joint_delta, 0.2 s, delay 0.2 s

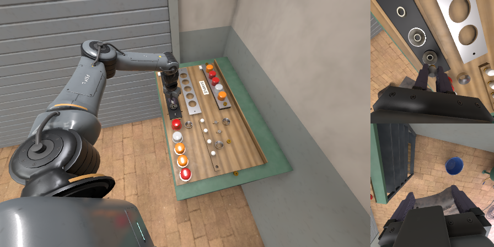R joints -35 132 16 130 -50 10 153, 362 -336 267, 0 0 -100, 0 -100 0, 94. L joints 83 67 -111 74 -63 5 -54, 452 559 113, 0 0 -100, 46 -89 0, 23. Torso joints 594. Base. Head 55 61. Camera 197 54 830, 27 40 -87, 82 -57 0

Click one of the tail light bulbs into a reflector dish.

R496500500499502497500500 L506493483478504512495477 T502
